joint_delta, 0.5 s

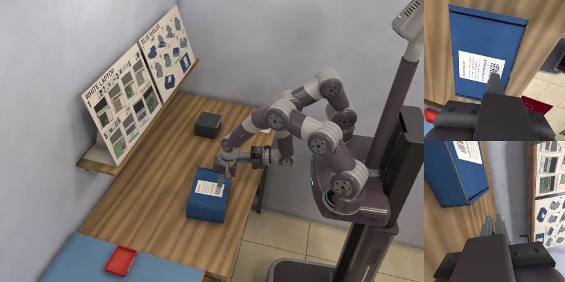R joints -11 31 84 79 11 -91 -87, 459 -158 921, 98 -1 -22, 22 0 98, 10. L joints -24 43 26 77 -7 27 -60, 502 4 914, 13 0 -99, -99 0 -13, 0. Torso joints 779. Base. Camera 378 1297 2174, 10 -77 -62, -99 -16 4

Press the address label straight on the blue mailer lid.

R571453499545430502485553 L586401521594521479397541 B500500500
